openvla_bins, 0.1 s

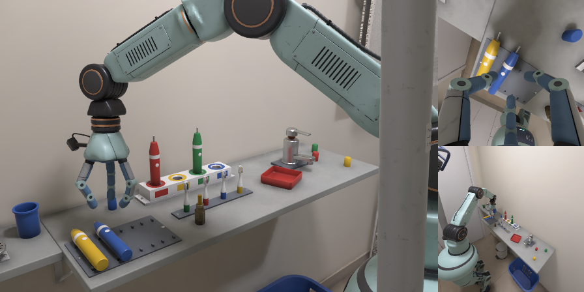R -239 115 831, -1 98 18, 77 -11 63, 53, tips 0 -34 146, 30 17 147, -30 17 147. Base. Camera 466, 1 -95 -31

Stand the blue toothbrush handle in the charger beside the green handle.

127 134 128 126 129 121 94 128 128 128 128 128 128 128 128 128 128 128 128
